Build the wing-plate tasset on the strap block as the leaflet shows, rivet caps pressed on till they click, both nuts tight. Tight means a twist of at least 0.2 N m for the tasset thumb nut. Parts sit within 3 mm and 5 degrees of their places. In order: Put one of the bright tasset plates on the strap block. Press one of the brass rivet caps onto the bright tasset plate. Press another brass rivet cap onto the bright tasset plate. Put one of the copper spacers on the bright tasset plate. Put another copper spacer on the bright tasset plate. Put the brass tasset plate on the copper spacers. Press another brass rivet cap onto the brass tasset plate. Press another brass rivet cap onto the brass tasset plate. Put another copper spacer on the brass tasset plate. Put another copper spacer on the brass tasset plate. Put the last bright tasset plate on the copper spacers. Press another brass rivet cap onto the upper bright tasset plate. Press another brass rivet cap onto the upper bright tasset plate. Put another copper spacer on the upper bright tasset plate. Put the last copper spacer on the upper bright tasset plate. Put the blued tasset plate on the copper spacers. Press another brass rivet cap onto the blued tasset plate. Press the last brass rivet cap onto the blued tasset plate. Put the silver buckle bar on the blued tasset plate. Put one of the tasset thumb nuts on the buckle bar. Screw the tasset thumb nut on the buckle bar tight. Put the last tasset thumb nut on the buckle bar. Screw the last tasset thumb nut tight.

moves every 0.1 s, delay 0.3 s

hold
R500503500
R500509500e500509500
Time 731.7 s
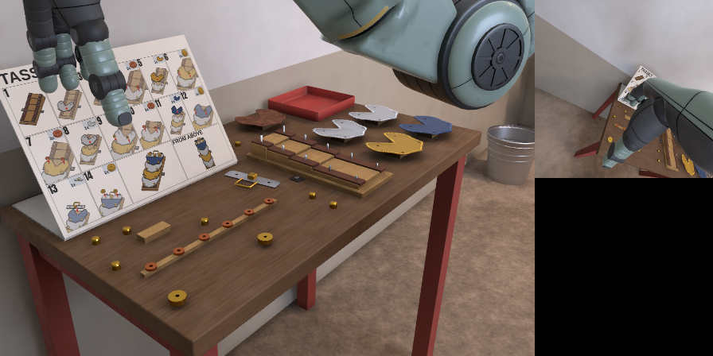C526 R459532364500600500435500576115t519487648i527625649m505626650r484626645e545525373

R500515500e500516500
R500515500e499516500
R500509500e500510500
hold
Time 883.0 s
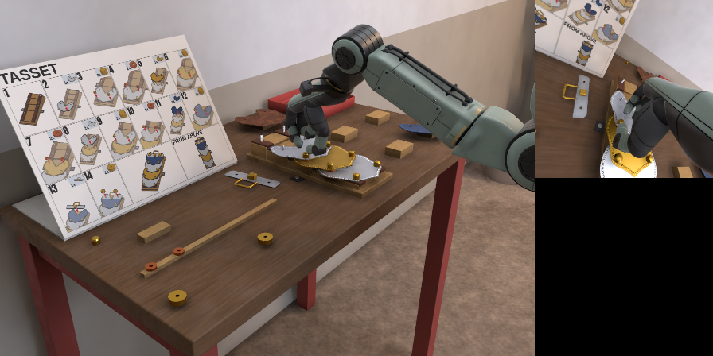C526 R520604500500600500452500588012t523535629i523578631m508553590r487549580e604577429

R469503457
R468503457
R468504457
R468504456
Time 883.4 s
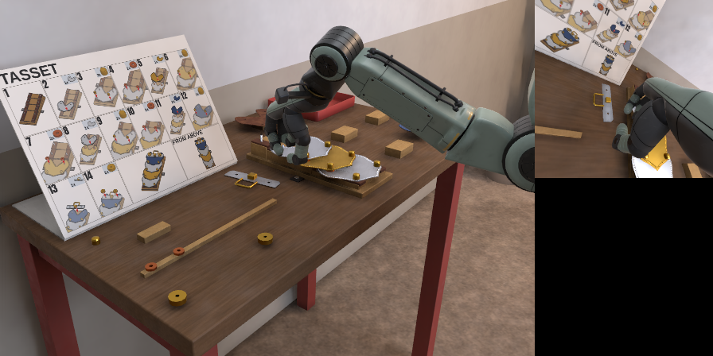C526 R508603484500600501452499588014t522533629i523580631m508553590r487549580e602576429

R469503456
R469503457
R469504457
R469503457
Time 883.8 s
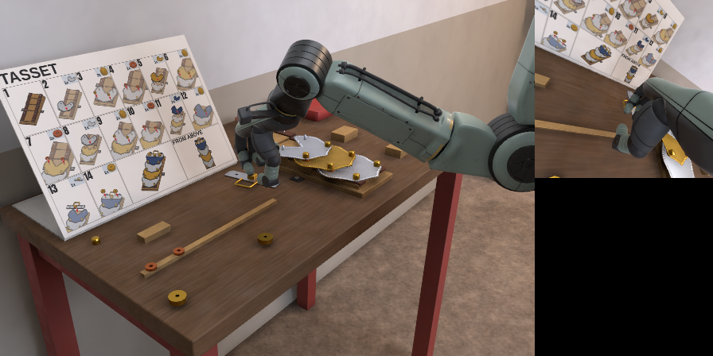C526 R492605462500600501452499588015t522533629i523580631m508553590r487549580e592575429

R469503457
R469503457
R472503461
R477502468
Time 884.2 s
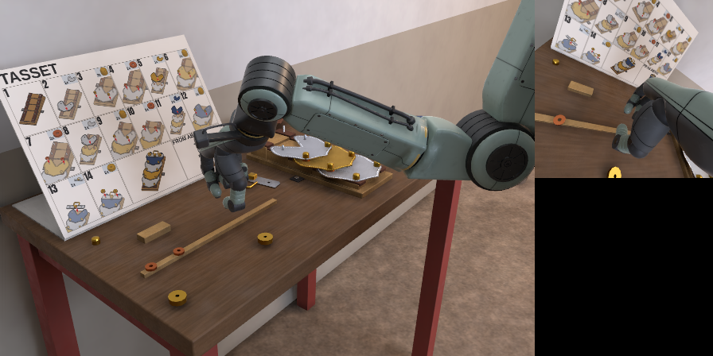C526 R478607443500600501452499588015t522533629i523580631m508553590r487549580e579573425

R483501477
R490500485
R495500492
hold
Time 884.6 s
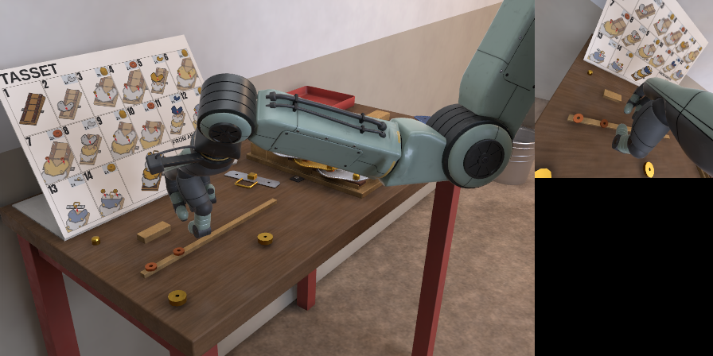C526 R468608429500600501452500588015t522533629i523580631m508553590r487549580e570570421

hold
hold
hold
R498506499
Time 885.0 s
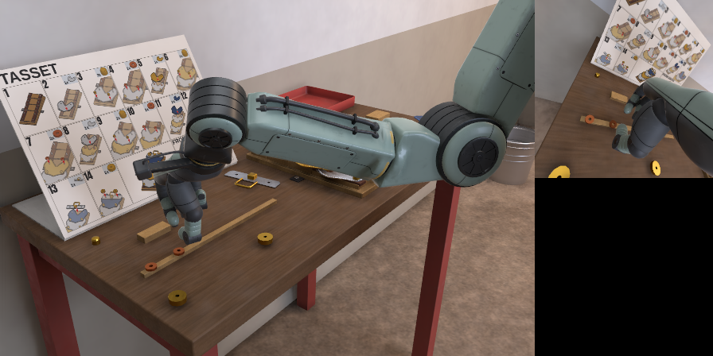C526 R466608426500600500452500588015t522533629i523580631m508553590r487549580e567568419

R496512498
R497516498
R498518499t500502500i500498500
R500515500t500505500i500495500
